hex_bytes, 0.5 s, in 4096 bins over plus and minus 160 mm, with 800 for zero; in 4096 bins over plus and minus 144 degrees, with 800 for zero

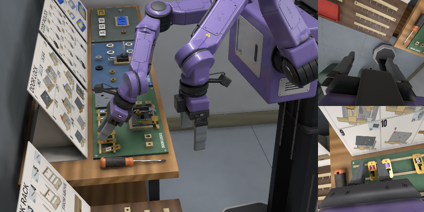R -197 952 1424, -54 84 -6, -12 0 99, 35. L 75 750 1115, 0 100 0, -27 0 96, 94. Base. Camera 993, -1 51 86, 100 1 0

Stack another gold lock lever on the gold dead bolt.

7AC7FE888800800800A15800800800800800800000800800800
